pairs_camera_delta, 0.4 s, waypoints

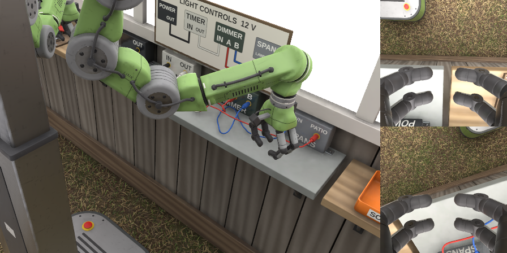R 211 59 1042, -7 79 61, -54 -54 64, 26, tips 18 -21 131, 18 21 131, -18 21 131, -18 -21 131. L -440 -314 1454, -6 79 61, -77 -43 48, 27, tips 18 21 131, 18 -21 131, -18 -22 131, -18 21 131. Base. Camera 760, 7 -79 -61

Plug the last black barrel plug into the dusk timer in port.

R: position x=+0 y=+0 z=+0 grip=-1 thumb thumb_x=+0 thumb_y=+0 thumb_z=+0 index index_x=+0 index_y=+0 index_z=+0 middle middle_x=+0 middle_y=+0 middle_z=+1 ring ring_x=+0 ring_y=+0 ring_z=+0 | L: position x=-9 y=-2 z=+2 rotation rx=+0.1 ry=-0.3 rz=+0.4 grip=-1 index index_x=+0 index_y=+0 index_z=+0 middle middle_x=+0 middle_y=+0 middle_z=+0 ring ring_x=+0 ring_y=+1 ring_z=+0 | base forward=+0 left=+0 turn_left=+0.0
